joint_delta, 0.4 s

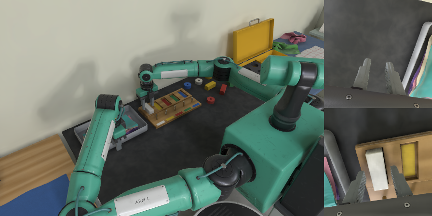R joints 93 -4 -96 53 96 -86 57, 692 96 906, 0 1 -100, -2 -100 -1, 44. L joints 97 76 -80 119 -81 103 -46, 459 400 1015, 1 0 -100, 100 0 1, 26. Torso joints 559. Base. Camera -149 629 1748, 60 -45 -65, -60 -80 0

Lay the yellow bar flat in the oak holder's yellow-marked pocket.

R524511497512521489547500
